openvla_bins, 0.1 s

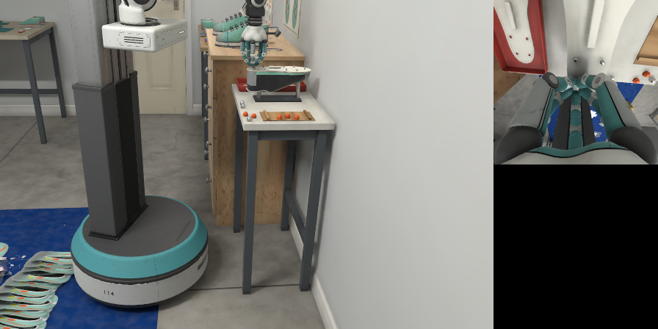R 27 -424 1825, -3 90 43, -67 30 -68, 12, tips 0 -14 146, 13 -4 145, 8 11 145, -8 11 146, -13 -5 145. Camera 1379, 3 -90 -43

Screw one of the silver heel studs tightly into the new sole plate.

128 128 128 129 92 111 21 128 127 128 129 128 128 128 128 128 128 128 128 128 128 128
